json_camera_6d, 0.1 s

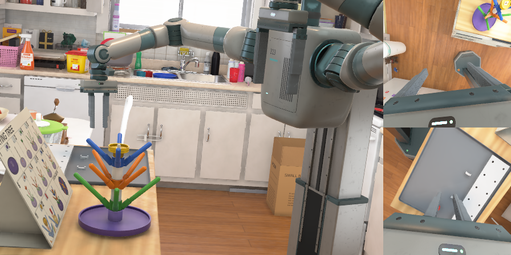R -342 -10 2170, -2 100 8, -88 2 -47, 38. L 186 -99 1325, -8 97 22, -42 -23 88, 128. Camera 1519, 9 -97 -22
{"right": {"position": [-0.342, -0.010, 2.170], "rotation": [0.475, 0.075, -0.877, -0.880, 0.023, -0.475], "gripper": 0.038}, "left": {"position": [0.186, -0.099, 1.325], "rotation": [-0.904, 0.016, -0.426, -0.418, -0.233, 0.878], "gripper": 0.128}}

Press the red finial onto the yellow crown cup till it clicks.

{"right": {"position": [-0.355, 0.005, 2.239], "rotation": [0.559, 0.089, -0.825, -0.829, 0.048, -0.557], "gripper": 0.038}, "left": {"position": [0.186, -0.099, 1.325], "rotation": [-0.904, 0.015, -0.426, -0.418, -0.233, 0.878], "gripper": 0.128}}
